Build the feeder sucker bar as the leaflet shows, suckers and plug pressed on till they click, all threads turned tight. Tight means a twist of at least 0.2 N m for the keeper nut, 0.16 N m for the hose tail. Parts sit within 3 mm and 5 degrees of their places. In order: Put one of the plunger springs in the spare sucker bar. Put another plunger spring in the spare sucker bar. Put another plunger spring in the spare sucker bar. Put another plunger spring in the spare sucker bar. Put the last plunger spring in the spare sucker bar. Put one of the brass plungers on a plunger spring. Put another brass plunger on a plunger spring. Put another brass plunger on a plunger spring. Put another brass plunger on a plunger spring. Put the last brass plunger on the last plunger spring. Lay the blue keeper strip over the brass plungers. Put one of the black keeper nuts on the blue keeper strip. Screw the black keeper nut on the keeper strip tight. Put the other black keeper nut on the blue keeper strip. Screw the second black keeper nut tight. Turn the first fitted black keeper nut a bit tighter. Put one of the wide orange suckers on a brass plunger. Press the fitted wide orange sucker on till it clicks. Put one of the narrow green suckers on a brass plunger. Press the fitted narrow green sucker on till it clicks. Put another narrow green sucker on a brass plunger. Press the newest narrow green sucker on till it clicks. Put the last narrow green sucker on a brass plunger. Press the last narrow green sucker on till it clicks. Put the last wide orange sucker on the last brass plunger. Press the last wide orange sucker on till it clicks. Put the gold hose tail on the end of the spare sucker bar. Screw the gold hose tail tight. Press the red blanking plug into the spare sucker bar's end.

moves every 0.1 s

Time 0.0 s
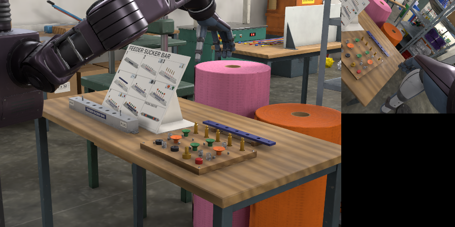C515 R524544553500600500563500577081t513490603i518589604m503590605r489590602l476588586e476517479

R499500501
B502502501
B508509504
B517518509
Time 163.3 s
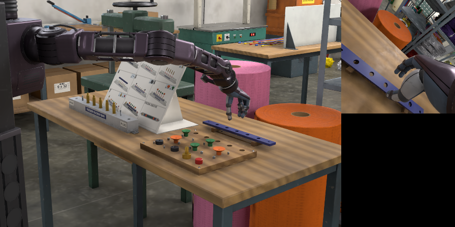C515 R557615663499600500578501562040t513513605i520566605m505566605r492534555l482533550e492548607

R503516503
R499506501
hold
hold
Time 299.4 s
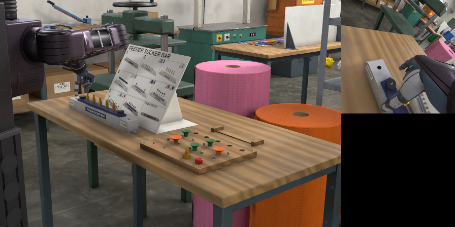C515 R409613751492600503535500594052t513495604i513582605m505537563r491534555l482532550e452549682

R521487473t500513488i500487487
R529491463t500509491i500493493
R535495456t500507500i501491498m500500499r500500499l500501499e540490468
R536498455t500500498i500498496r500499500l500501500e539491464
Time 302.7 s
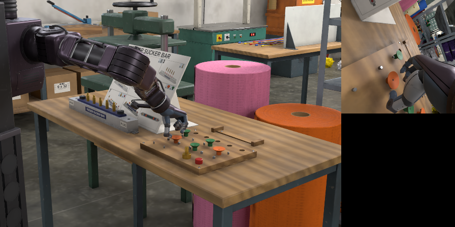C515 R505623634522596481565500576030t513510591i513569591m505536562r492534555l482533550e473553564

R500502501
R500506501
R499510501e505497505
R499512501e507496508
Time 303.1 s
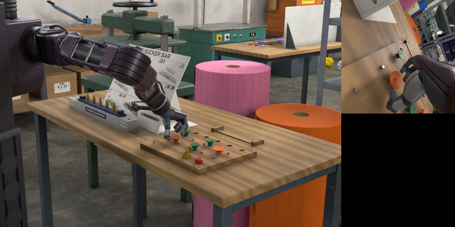C515 R505626634522596481565500576030t513510591i513569591m505536562r492534555l482533550e474552565

R499511501e507495508
R500508501
R500505501
hold
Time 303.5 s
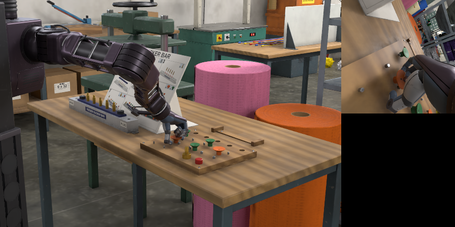C515 R505629634522596481565500576030t513510591i513569591m505536562r492534555l482533550e476551567

hold
hold
Rt500505500i500495501
hold
hold
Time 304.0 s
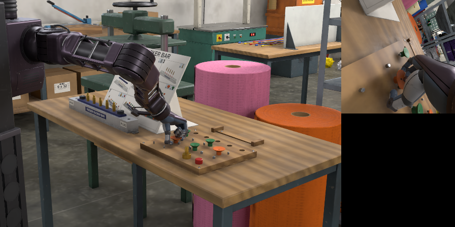C515 R505629634522596481565500576027t513512591i513567592m505537562r492534555l482533550e476551568

Rt501503500i501495500
Ri501495500
Rt501502500i501495500
Rt500502500i501495500
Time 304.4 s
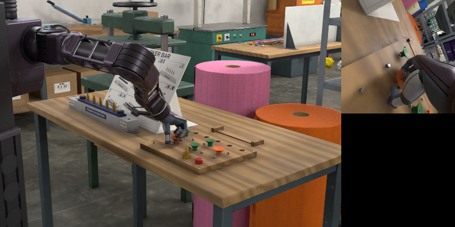C515 R505629634522596481565500576020t514516591i514560592m505536562r492534555l482533550e476551568

Rt500502500i501495500
Rt500504500i500495500
Ri500495500
Rt500504500i500495500
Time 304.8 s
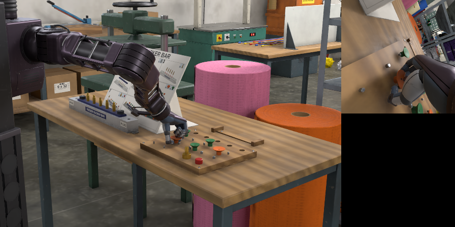C515 R505629634522596481565500576014t514519591i515555592m505536562r492534555l482533550e476551567

Rt501504500i501495500
Ri501495500
Rt500504500i500501500
Rt500504500
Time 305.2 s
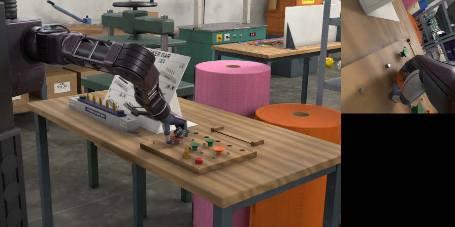C515 R505629634522596481565500576007t515524591i515550592m505536562r492534555l482533550e476551568

Rt500500499i500499500
Rt500501499i500495499l500500499
Rt500503497i501492497m500500498r500500498l500500498
Rt500506497m500500497
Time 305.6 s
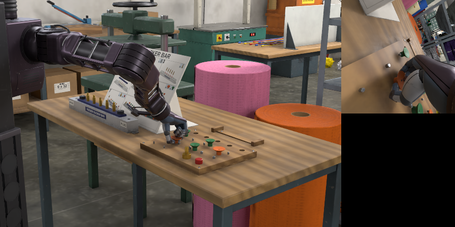C515 R505629634522596481565500576006t515525590i515550592m505536562r492534555l482533550e476551568

Rt501504498r500500497l501500498
Ri501496499m500500497l501500498
Rr500500498
Rt500503500i500498500m500500497r500500498l500500498
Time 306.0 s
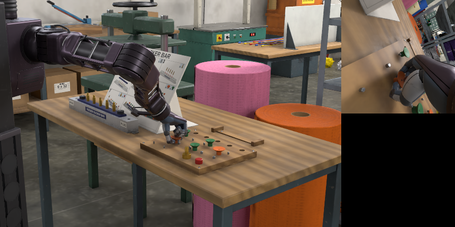C515 R505630634522596481565500576003t515526589i516548591m505536558r492533552l483533547e476551568

Rt500502500r500500498l500500498
Rm500501498r500501498
Rl500501499
hold
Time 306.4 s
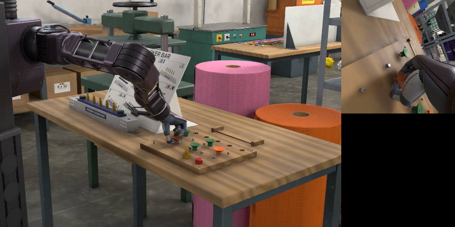C515 R505629634522596481565500576004t515526590i515548591m505537555r492534550l482534545e476551568

R500500501
R500501502
hold
hold
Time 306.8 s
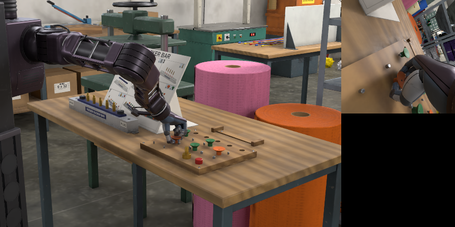C515 R505629635522596481565500576004t515526590i515548591m505537555r492534550l482534545e477551568

Rt500503499m500500501r500501500
Rt500504499i500497499m500499500r500501499
R500499501t500505498i501496498m500500499l500500499
R499489502i501495498m500500498r499501498
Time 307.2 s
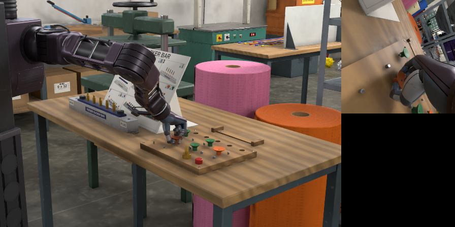C515 R505629635522596481565500576003t515526590i516548591m505537555r492535549l482534545e477551568

R495478505500499500500i501496498l500501498
R484473518500496499500t500502499i500498499
R474475531500492499500m500500501r500500501l501500500
R467483542500489499500l501499501
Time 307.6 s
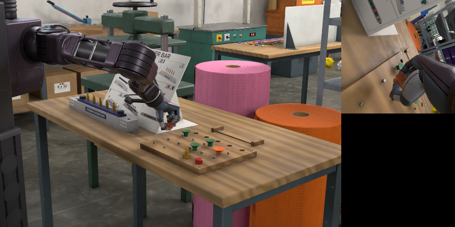C515 R500620641524595482561499579004t514526590i515548591m505537554r491536548l482535543e477551568

R465490546500489499500m500500502
R464494548500489499500t501502499r500500501l500500501
R465494548500490499500l500500501
R466494548500490499500t501503499i501497498
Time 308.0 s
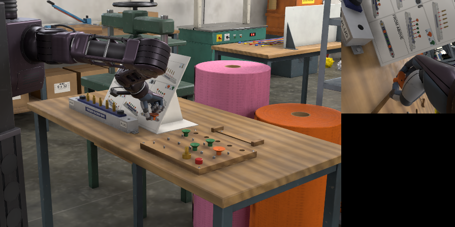C515 R485617662528595487547498588004t515526590i515548591m505537556r491535549l482534545e487551586

R466494548501490499500t500502499i500497499e516499561
R466494548501492499500e512497564
R466493548501493499500e506496567
R466494548501495499500e500497568
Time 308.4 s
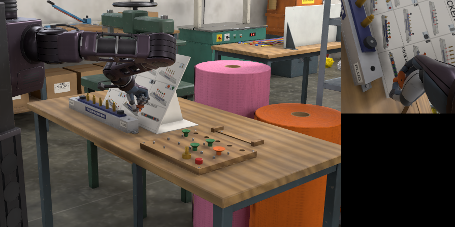C515 R471614681531595491537497593004t515526590i515548592m505537556r491535549l482534545e492550613

R466494549501496499500e494489572
R466493548501498498500e485477575
R466493548e476472575
R466493548500501498500e470475569
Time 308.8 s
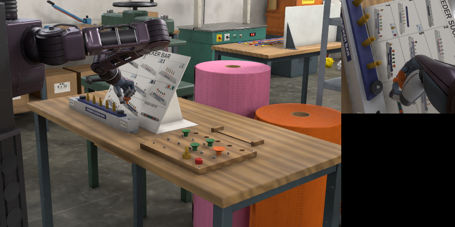C515 R460612699533594492535495594004t515526590i515549592m505537556r491535549l482534545e487542643

R466493547500502499500i501496498e463476563
R465493547501503499500e455473560
R464493547501504499500e448472555
R464493547501505499500t500503499i501496497e446480548
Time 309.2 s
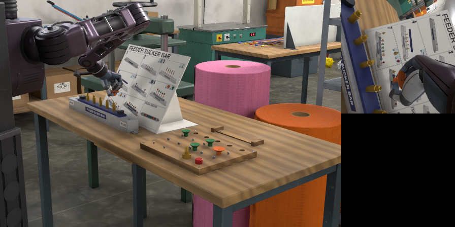C515 R445609720534594491540494592004t515526590i516549592m505537556r491535549l482534545e469532667

R463493546501506499500t500504499i501495497m500500499r500500499l500500499e450494540
R462493545501507499500i501494497m500500498r500500498e450501535
R460494542500506499500t500506498i501494497l500501498e451506530
R455495535501504499500r500501498e454513526
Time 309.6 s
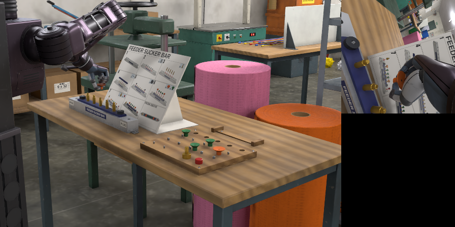C515 R430607738535593488548494588004t515526590i516548591m505537554r491535548l482535543e449531682

R453499525m500501499
R464508513t501507497i501493496
R478515506t501506498i501494497
R491512501500500500500t500504499i500496498
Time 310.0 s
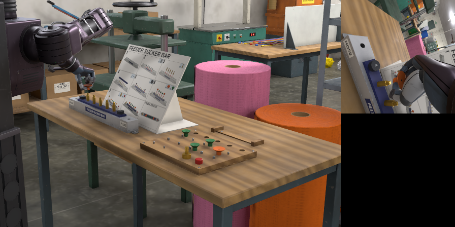C515 R417611743535593488548493587004t515526590i516548591m505538553r492536547l481535543e436537688

Rt500503499i500496499m500499501r500499501l501499501
Rm500499502r500499502
R500500499l501499502
Rm500500502
hold
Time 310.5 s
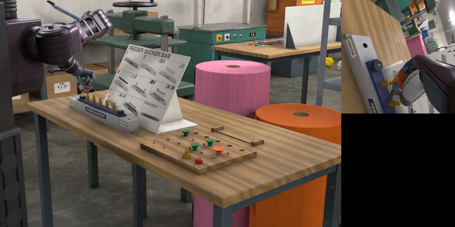C515 R417611743535593488548493587005t515526591i515548592m505537555r492535549l482534545e435539688

hold
R499499498
hold
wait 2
R499500499501500500500
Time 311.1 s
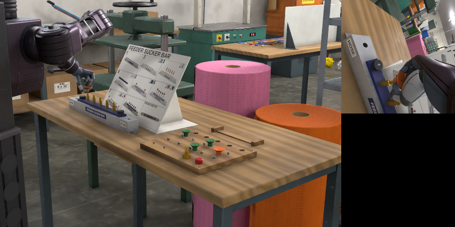C515 R417611743535593488548493587005t515526591i515548592m505537556r492535549l482534545e436539688

R499500498502500500500
R500501497502500500500
R500501498
R500502499
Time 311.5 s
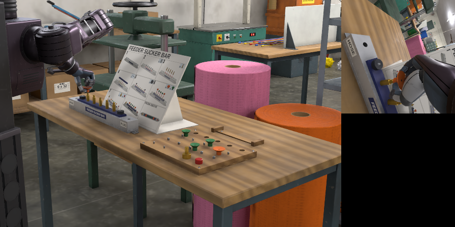C515 R417612742534593490548491587005t515526591i515548592m505537556r492535549l482534545e436539688

R500502500
R500502500
R501501500
R501501499
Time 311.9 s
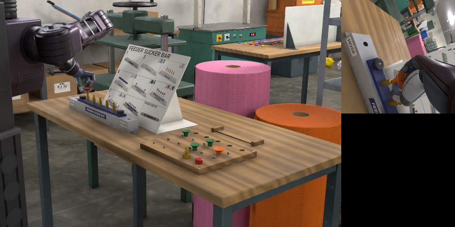C515 R417613743534593490548492587005t515526591i515548592m505537556r492535549l482534545e436539688

R501501499
R499502499
hold
R498502499
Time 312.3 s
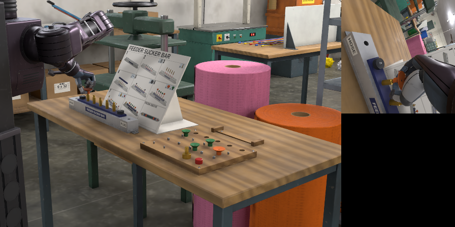C515 R417613743534593490548492587005t515526591i515548592m505537556r492535549l482534545e436540688

R499503499
hold
hold
hold
Rt500502500i501496498r500500501
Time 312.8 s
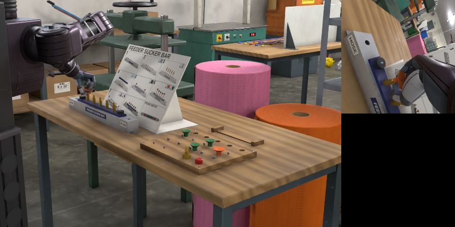C515 R417614742534593490548491587005t515526590i515548592m505537556r492535549l482534545e436540688

Rt500501500i500499499r500500501
Rt500499500i500501500r500500499
Rt500497499i500503500r500500499
Rt500494501i500505500
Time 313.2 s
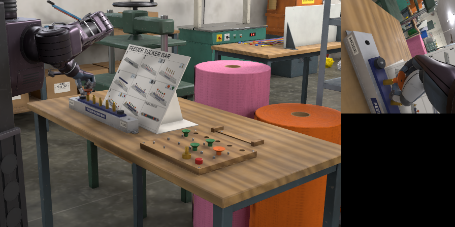C515 R417614742534593490548492587007t515524591i515550593m505537556r492535549l482534545e436540688

Rt498486500i497519499m500499503r500499502l500500501
Rt498486501i498518499m500499504r500498503l500500502
R499500500t498492499m500500505r500498503l500500503
Ri500504499r500499503
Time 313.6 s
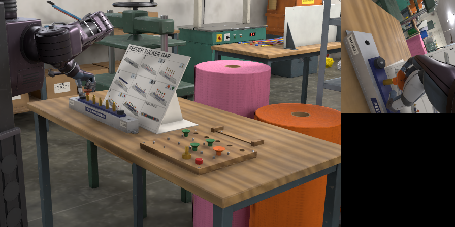C515 R417614742534593490548491587028t513511591i513567592m505536559r492534551l482534546e436540688

Rt500500499m500500502
R499498499501500501500t500497503i499506506m500500501r500500502l500500501
R500491499501500504500t500492508i499508508m500500501e512499496
R500484499502500507500l500500501e520498493
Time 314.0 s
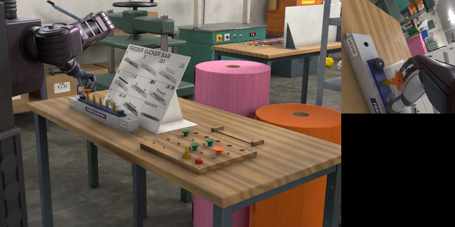C515 R417612743531595491549492587039t513505596i512576598m505537562r492533554l482534549e438540688

R501479499502500509500r500501501l500499502e522492491
R499480497502499510500e516483492
R492487489502499510500e508476493
R484495481502500510500e502477495
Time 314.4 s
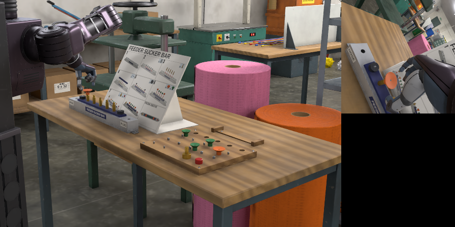C515 R415606740518598494549496587042t513502599i512577599m505537562r492534555l482533550e444534685

R484501479501500510500e505486495
R488503483501500509500e508497496
R493508490501500506500e506504498
R496511496
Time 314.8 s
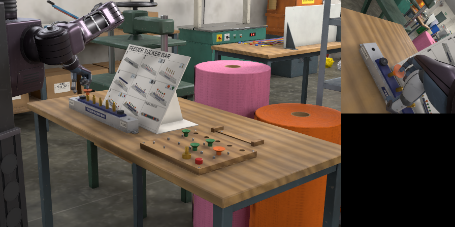C515 R411608735508600496549500587042t513502599i512577599m505537562r492534555l482533550e446532683

R499512499
R499514499
R500515499i502499502
R500515500
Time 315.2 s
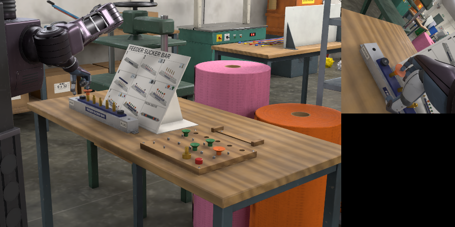C515 R410609734509600499549497587043t513502599i511579597m505537562r492534555l482533550e446533684

R501514500i503496503
Ri503496504
Ri503495504
Ri504495504
R500514499i504495504
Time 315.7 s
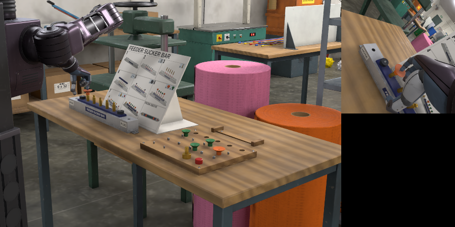C515 R410609735509600500549495587043t513502599i511579598m505537562r492534555l482533550e446533684

R500508499i504494504
R500497499i503494505
R501481500i503493504
R503463499e502466490
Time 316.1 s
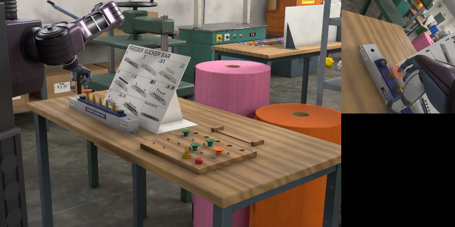C515 R411605735508600497549499587040t513502599i515573603m505537562r492534555l482533550e447531683

R513459491498498500500t500509493i499491490e508457483
R528474478499496499500t500511492i498494489e524467475
R542494470499494498500i499495491e538485470
R548505469499493498500t500499500i499504501l501500499e542495468
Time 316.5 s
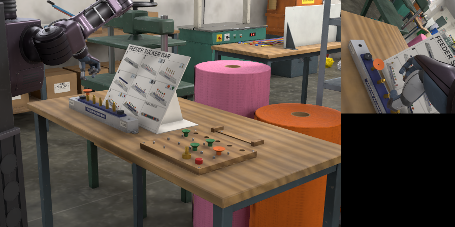C515 R423596726510599496543499590026t513513591i514566592m505537562r492534555l482533550e455519674

R547509469499492498500t501501499i500499499e541500466
R546511468499492497500e540503463
R544512466499491497500e542511458
R543512465499491497500i500500499e547525450
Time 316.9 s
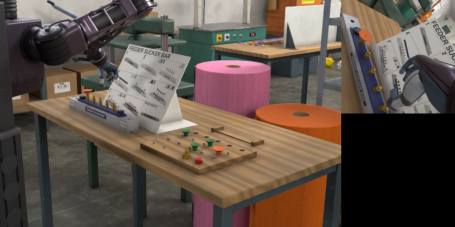C515 R442600713513599497532499595025t514513591i514565592m505537562r492534555l483533550e472520659

R542512463499491497500l500500501e547535442
R540512461499490496500e541538435
R538511459499490496500e533538428
R536511458500490496500e523534424
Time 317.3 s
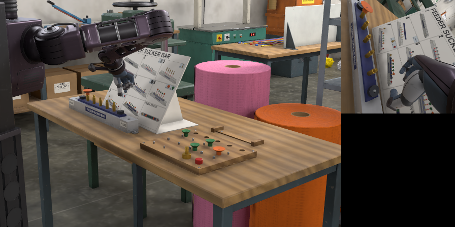C515 R457605699518598498520498598025t514513591i513565591m505537562r492534555l482533550e489534633

R535511457500490496500e513531422
R533511455499490497500e504526420
R532511453499490497500e495523421
R530511452499490497500e486519423
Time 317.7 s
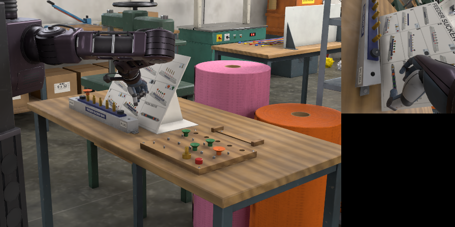C515 R472610679523597501505498600025t514513591i513565591m505537562r492534555l482533550e491545602

R529511451499490496500
R529511452499491496500
R531511453499492497500
R533511455499492497500
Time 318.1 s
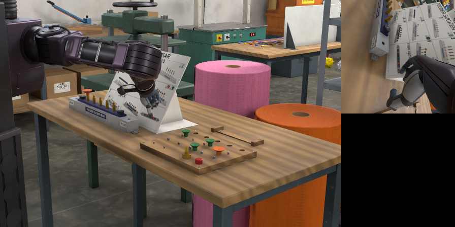C515 R485614660526596503492499600025t514513591i513565591m505537562r492534555l482533550e481551575

R537511459499492497500
R542511467499493497500
R547511482499495498500
R550510501500497499500
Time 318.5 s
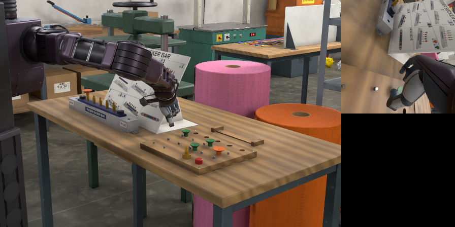C515 R503618648529596505484500599025t514513591i513565591m505537562r492534555l482533550e475550566

R543511513
R531514513
R516513508
R506507504
